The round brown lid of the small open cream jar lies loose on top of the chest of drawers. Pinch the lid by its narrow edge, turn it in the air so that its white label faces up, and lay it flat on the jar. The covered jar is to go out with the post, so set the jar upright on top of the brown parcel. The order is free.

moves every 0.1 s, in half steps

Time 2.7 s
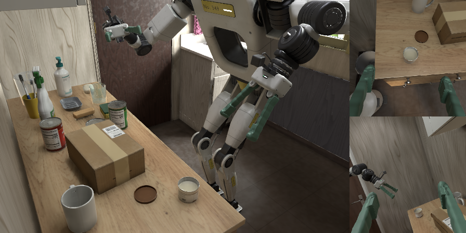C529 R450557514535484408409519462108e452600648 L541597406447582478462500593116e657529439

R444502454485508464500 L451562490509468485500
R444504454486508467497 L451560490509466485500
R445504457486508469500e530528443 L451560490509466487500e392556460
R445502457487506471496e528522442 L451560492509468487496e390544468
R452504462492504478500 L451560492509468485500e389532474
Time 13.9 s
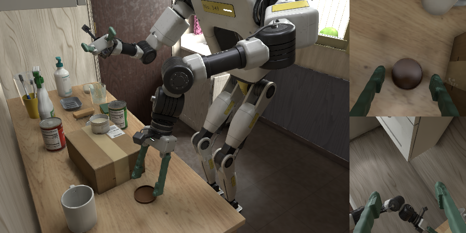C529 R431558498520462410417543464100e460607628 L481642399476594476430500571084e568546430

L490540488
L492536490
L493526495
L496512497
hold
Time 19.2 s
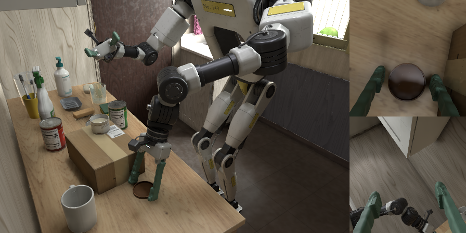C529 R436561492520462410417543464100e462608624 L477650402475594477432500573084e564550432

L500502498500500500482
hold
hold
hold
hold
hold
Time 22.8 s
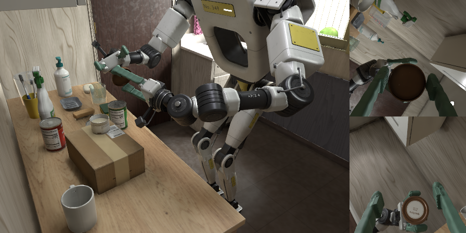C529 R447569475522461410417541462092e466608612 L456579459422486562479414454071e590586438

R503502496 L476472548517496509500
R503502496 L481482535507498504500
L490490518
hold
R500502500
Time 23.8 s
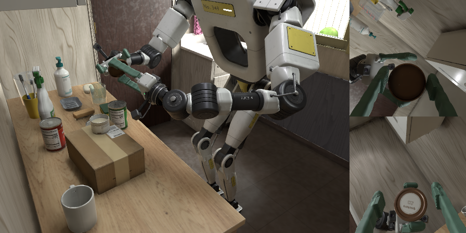C529 R449571471522461410417541462088e467607610 L452576465422481560482416449071e588592443

R523516464500500500497
R518514469
R514510478
R508506489
hold
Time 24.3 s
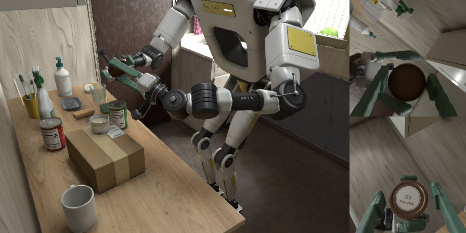C529 R453574465522461410417541462085e470607605 L452576465422481560482416449071e588592443

hold
R500500500500500500481
hold
hold
hold
hold
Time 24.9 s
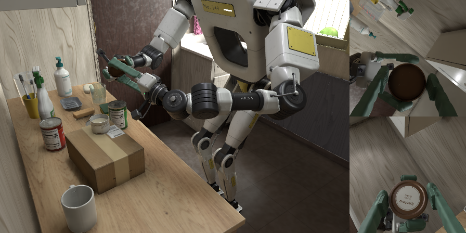C529 R453574465522461410417541462071e470607604 L452576465422481560482416449071e588592443

hold
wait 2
L500500500502500500519
hold
L500500500500500500500
hold
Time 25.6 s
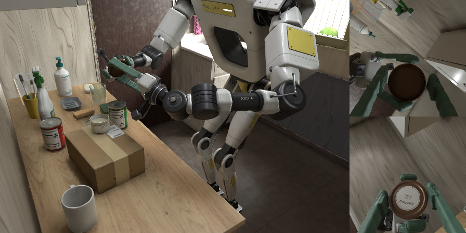C529 R453574465522461410417541462071e470607605 L452576465422480560482416449079e588592443

hold
hold
R496506501 L506504489
R487518504502502500500 L520512471
R482526507507502505500 L532508453
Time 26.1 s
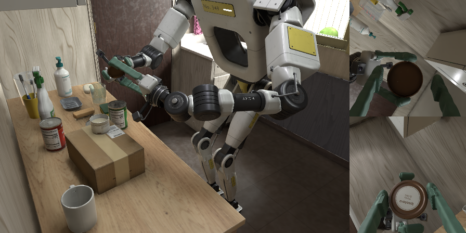C529 R452576465521462410417541463071e469607605 L454577462422480560482416449090e589592442

R483528505517504509500e487496516 L538492440
R485528503524506513500 L535472444
R485530503529508516500 L528456459
R485532503531510516500 L518452473
R485532501531510516500 L509460483
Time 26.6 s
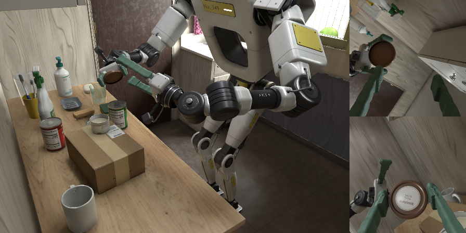C529 R448584466519485403410537477071e464605611 L463569450422480560482416449090e595586437

R485532501533508519500 L506474491
R486532499533508519500
R486532499533508517500
R486532499533510517500
R486532499533510519500
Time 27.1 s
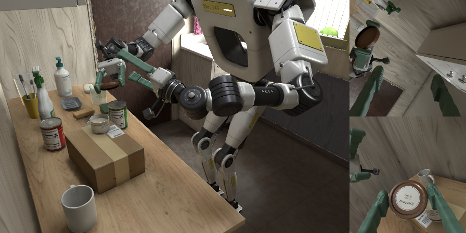C529 R443592466510517402403525494071e456598612 L463566449422480560482416449090e596584436

R488534500531508518500
R488532498531508516500
R488532498533510517500e486466469
R491530496531508516500
R493530496528508516500
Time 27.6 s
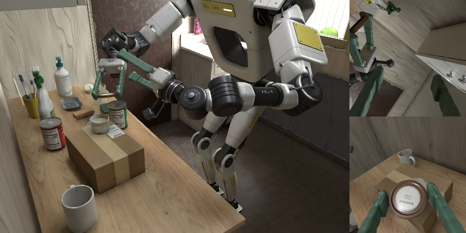C529 R440601466498545411401508507071e452590606 L463566449422480560482416449090e596585437

R491528496524506513500
R493526496517504507500
R494520497509502504500
R496510499504502503500
hold
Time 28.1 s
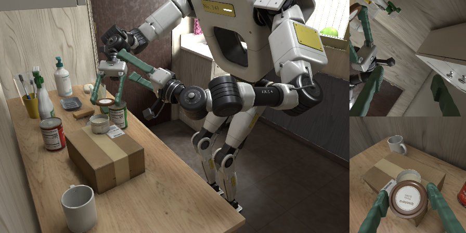C529 R439607465491556418401500511071e451585601 L463566449422480560482416449090e596585437

hold
hold
R497506483
R492514466
R493518454
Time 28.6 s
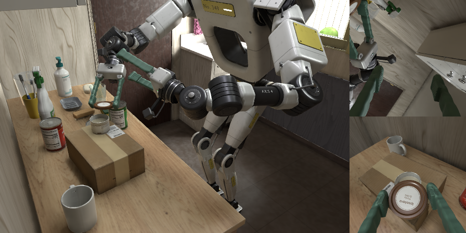C529 R437609460491556418401500511071e452584598 L463566449422480560482416449090e596584436

R494518450 L500500498
R495518454
R496514460
R495508473
R497504483
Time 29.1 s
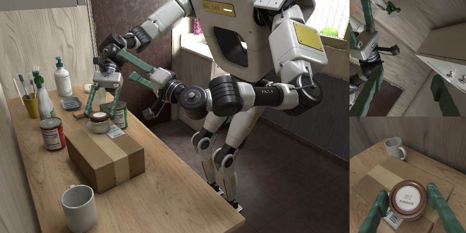C529 R436613450490556418401500511071e456580588 L463566449422480560482416449090e596584436

R500502492
R499500494
R499500494
R499500494
R499504496508500500500
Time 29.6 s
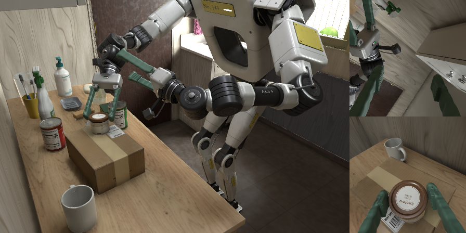C529 R436613448490557418401500512071e457578586 L463566449422480560482416449090e596584436

R498508498515500497500
R500508498519500498500
R500510500519500498500
R502506502
hold
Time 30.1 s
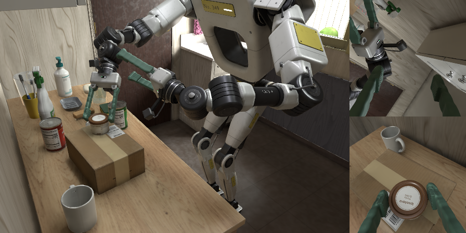C529 R436615448492567426401500512071e458570579 L463566449422480560482416449090e596584437

R500502502502500500500
hold
L500500500
R500502500500500500517
hold
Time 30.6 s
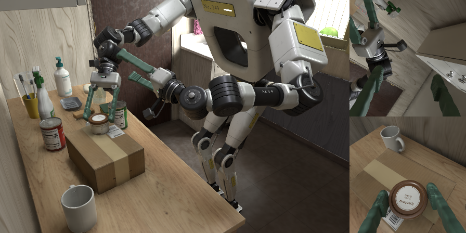C529 R436615448492567426401500511072e458570578 L463566449422480560482416449090e596584436

hold
hold
hold
hold
R502496502
R500480508
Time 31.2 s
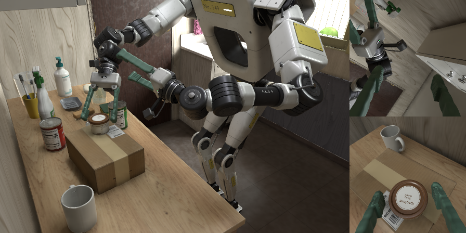C529 R436615448492567426401500511088e458570579 L463566449422480560482416449090e596584436

R501460516
R504440529e482500521
R506432544
R507432556
R507438560
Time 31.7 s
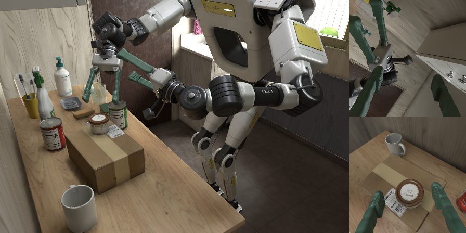C529 R437599458491567426401500512088e452570585 L463566449422480560482416449090e596584436

R506452554
R504464542
R504480521
R501494506
hold
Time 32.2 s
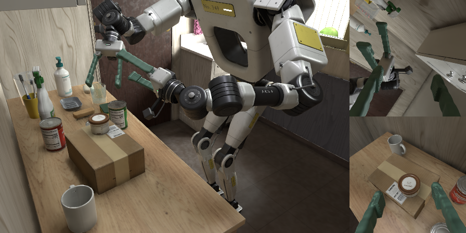C529 R438591467491567426401500512088e448570590 L463566449422480560482416449090e596584436

hold
hold
hold
hold
hold
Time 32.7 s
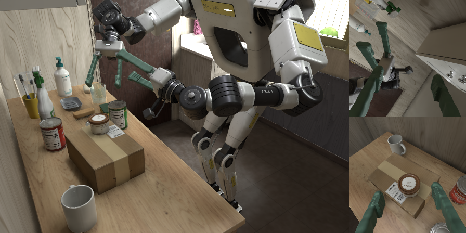C529 R438591467492567426401500511088e448569590 L463566449422480560482416449090e596584436

hold
hold
hold
hold
hold
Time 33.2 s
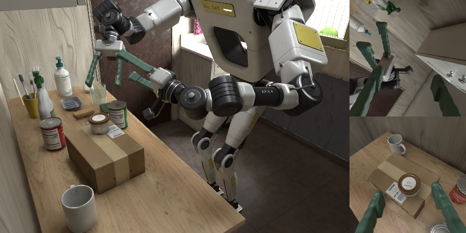C529 R438591467492567426401500511088e448569590 L463566449422480560482416449090e596584436

done
